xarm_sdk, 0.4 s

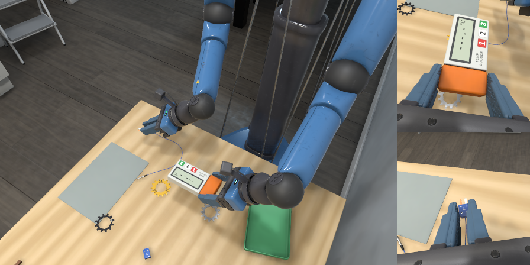R 446 -263 72, 30 -74 -60, -93 -38 0, 15. L 543 31 122, 1 -73 -68, -100 -2 0, 65. Base. Camera 865 182 820, -52 -31 -79, -52 85 1
right.set_servo_cartesian([446.5, -263.1, 71.8, -179.9, -53.1, -68.0])
right.set_gripper_position(134)
left.set_servo_cartesian([543.3, 31.0, 121.8, -179.9, -46.9, -89.1])
left.set_gripper_position(592)
base.move(0.0, 0.0, 0.0)

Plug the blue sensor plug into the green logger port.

right.set_servo_cartesian([433.5, -219.0, 92.7, -179.5, -53.6, -42.2])
right.set_gripper_position(0)
left.set_servo_cartesian([530.1, 7.1, 121.5, -179.9, -47.1, -89.1])
left.set_gripper_position(504)
base.move(0.0, -0.2, 0.0)
